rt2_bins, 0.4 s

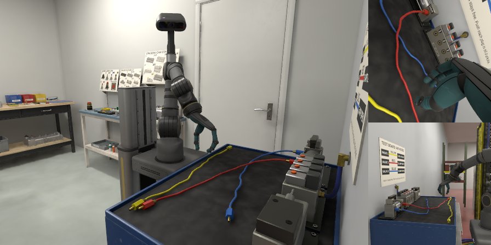R 356 -174 102, 1 -26 -97, 99 14 -3, 29, tips 12 18 104, 18 59 105, 3 60 105. Base. Camera 699 -740 324, -59 78 -20, 80 60 0

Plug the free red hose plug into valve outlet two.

0 128 127 128 128 128 128 162 128 128 128 128 128 128 128 128 128 128 39 128
